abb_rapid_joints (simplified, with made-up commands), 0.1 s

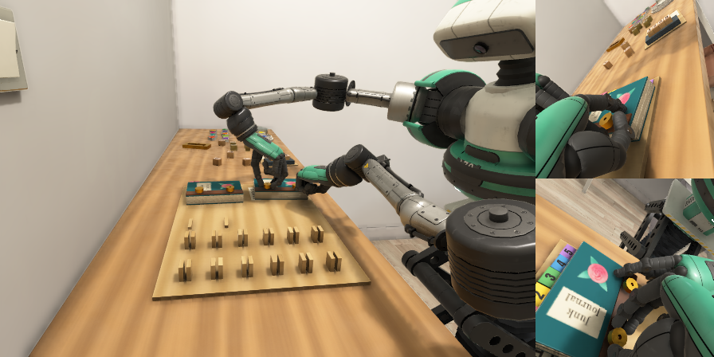R joints 112 35 -103 68 122 -112 -138, 528 -221 54, 1 1 -100, -99 13 -1, 16, tips 15 30 124, 24 60 125, 6 62 124, -10 40 65, -21 39 59. L joints 85 22 -89 116 33 -45 46, 422 -181 17, 16 -32 -93, -44 82 -36, 0, tips 33 -78 95, 29 -110 121, 5 -40 64, -10 -37 58, -22 -38 54. Torso joints 147. Base. Camera 626 559 330, -12 -94 -32, -99 11 3
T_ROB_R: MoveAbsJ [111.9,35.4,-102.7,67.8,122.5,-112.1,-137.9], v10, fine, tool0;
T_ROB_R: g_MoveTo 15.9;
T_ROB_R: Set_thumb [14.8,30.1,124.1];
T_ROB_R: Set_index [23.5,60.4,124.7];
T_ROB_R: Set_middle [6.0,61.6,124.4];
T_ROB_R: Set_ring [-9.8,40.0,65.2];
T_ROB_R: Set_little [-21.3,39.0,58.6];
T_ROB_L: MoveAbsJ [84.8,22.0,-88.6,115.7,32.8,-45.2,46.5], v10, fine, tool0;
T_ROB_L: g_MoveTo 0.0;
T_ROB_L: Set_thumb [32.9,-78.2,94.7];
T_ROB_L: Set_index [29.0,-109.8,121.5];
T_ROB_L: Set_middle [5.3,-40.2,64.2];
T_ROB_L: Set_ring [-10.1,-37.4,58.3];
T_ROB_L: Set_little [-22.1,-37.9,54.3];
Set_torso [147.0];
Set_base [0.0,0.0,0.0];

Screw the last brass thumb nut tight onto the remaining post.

T_ROB_R: MoveAbsJ [111.1,41.4,-101.9,69.9,129.4,-102.6,-118.6], v300, fine, tool0;
T_ROB_R: g_MoveTo 0.0;
T_ROB_R: Set_thumb [16.9,44.4,119.7];
T_ROB_R: Set_index [22.4,54.0,122.9];
T_ROB_R: Set_middle [6.0,56.4,122.8];
T_ROB_R: Set_ring [-9.8,40.0,62.7];
T_ROB_R: Set_little [-20.2,38.7,56.1];
T_ROB_L: MoveAbsJ [84.7,21.5,-89.2,115.0,33.4,-45.5,46.1], v30, fine, tool0;
T_ROB_L: Set_thumb [33.6,-78.0,94.8];
T_ROB_L: Set_index [27.9,-101.3,123.8];
T_ROB_L: Set_middle [5.3,-40.1,64.4];
T_ROB_L: Set_ring [-10.1,-37.6,58.2];
T_ROB_L: Set_little [-21.9,-37.9,54.3];
Set_torso [148.8];
